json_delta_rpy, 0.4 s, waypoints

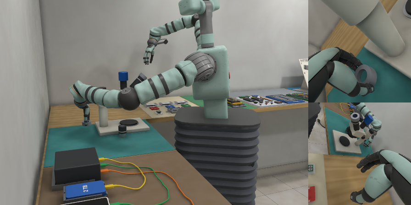R 397 -359 303, -1 0 -100, 31 95 0, 49, tips 1 11 102, 18 73 106, 3 73 105. L 605 150 53, 1 0 -100, -34 94 0, 37, tips 13 -14 105, 18 -64 105, 3 -63 105. Base. Camera -15 1408 464, 21 -95 -23, -98 -21 -1

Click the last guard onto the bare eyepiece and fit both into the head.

{"right": {"position": {"x": -0.3, "y": 0.9, "z": 0.4}, "rotation": {"roll": -0.1, "pitch": 0.0, "yaw": 0.0}, "grip": 0.60, "thumb": {"thumb_x": 0.1, "thumb_y": 0.1, "thumb_z": 0.0}, "index": {"index_x": 0.0, "index_y": 0.2, "index_z": 0.0}, "middle": {"middle_x": 0.0, "middle_y": 0.2, "middle_z": 0.0}}, "left": {"position": {"x": -103.4, "y": 50.0, "z": 38.1}, "rotation": {"roll": -0.2, "pitch": 0.6, "yaw": -13.6}, "grip": 0.28, "thumb": {"thumb_x": 2.9, "thumb_y": -32.2, "thumb_z": -10.2}, "index": {"index_x": -0.7, "index_y": 21.5, "index_z": -5.9}, "middle": {"middle_x": 0.6, "middle_y": 12.3, "middle_z": -3.4}}}
